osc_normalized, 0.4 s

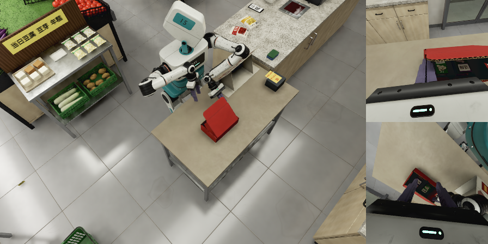R 306 -116 275, 25 3 -97, -53 84 -11, 63. L 453 50 132, 80 4 -60, 8 -100 5, 2. Base. Camera 1043 -735 1664, -41 26 -88, 64 76 -8

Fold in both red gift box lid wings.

[0.485, 0.123, -0.045, -0.150, 0.048, 0.570, -0.23, 0.000, 0.000, 0.000, 0.000, 0.000, 0.000, 1.00, 0.000, 0.000, 0.000]
